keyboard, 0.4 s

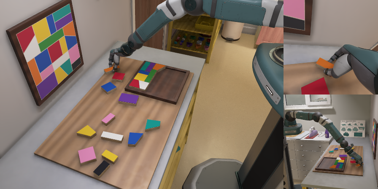R -155 713 1017, -30 94 -17, -49 0 87, 12, tips 15 27 124, 16 65 126, 7 45 65. Base. Camera 746, 0 66 75, 100 0 0

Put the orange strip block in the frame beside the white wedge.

> d1 k5 e11 j11 x12
